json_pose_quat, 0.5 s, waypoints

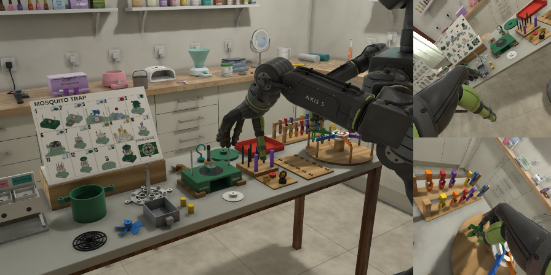R 432 -432 100, -1 -2 -100, 6 -100 2, 1, tips 16 36 124, 16 59 125, 7 45 63, -10 43 56, -22 42 51. L 289 452 311, 0 0 -100, -94 35 0, 96, tips 15 12 123, 21 -106 124, 4 -106 125, -13 -107 122, -28 -104 102. Base. Camera -143 1211 646, 55 -76 -33, -81 -58 -2
{"right": {"position": [0.432, -0.432, 0.100], "rotation": [0.011, 0.999, 0.032, -0.003], "gripper": 0.001, "thumb": [0.016, 0.036, 0.124], "index": [0.016, 0.059, 0.125], "middle": [0.007, 0.045, 0.063], "ring": [-0.010, 0.043, 0.056], "little": [-0.022, 0.042, 0.051]}, "left": {"position": [0.289, 0.452, 0.311], "rotation": [0.002, 0.572, -0.820, 0.001], "gripper": 0.096, "thumb": [0.015, 0.012, 0.123], "index": [0.021, -0.106, 0.124], "middle": [0.004, -0.106, 0.125], "ring": [-0.013, -0.107, 0.122], "little": [-0.028, -0.104, 0.102]}, "base": [0.000, 0.000, 0.000]}

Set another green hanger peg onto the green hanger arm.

{"right": {"position": [0.432, -0.432, 0.099], "gripper": 0.008, "thumb": [0.016, 0.031, 0.124], "index": [0.016, 0.065, 0.125], "ring": [-0.011, 0.043, 0.056]}}
